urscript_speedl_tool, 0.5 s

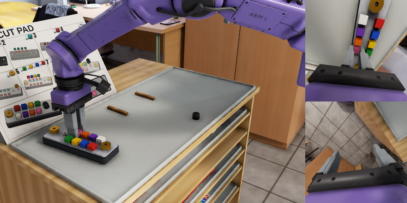R 341 262 1301, 0 100 0, -94 0 -33, 94. L -198 423 715, 0 100 0, -46 0 -89, 17. Base. Camera 469, 0 43 90, 100 1 0

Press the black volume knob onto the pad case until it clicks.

speedl(in_tool([0.000, 0.000, 0.000, 0.00, 0.00, 0.00]), a=5) # right
rq_move(0) # right
speedl(in_tool([0.000, 0.000, -0.018, 0.00, 0.00, 0.00]), a=5) # left
rq_move(168) # left
set_base([0.000, 0.000, 0.000])
